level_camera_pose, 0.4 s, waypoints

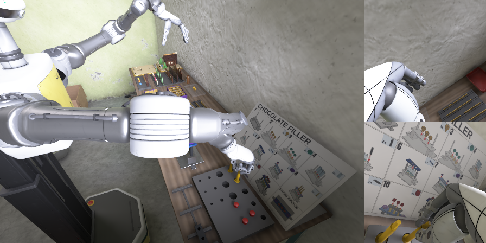R 208 599 463, 0 100 -1, 99 0 -14, 2, tips 17 41 134, 27 59 136, 6 58 134, -11 43 66. L -46 225 989, 0 100 0, -94 0 -33, 104, tips 9 10 133, 25 -112 135, 6 -113 135, -11 -113 131. Base. Camera 697, -2 60 80, 100 4 0
R552650366500600499599500486002t500500500i500500500m500500500r500500500 L488556497500600500406500467104t500500500i500500500m500500500r500500500 B500500500

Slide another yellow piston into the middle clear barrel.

R550634367500600500599500487000t501510497i497492497m500497499r500501496 B500500501
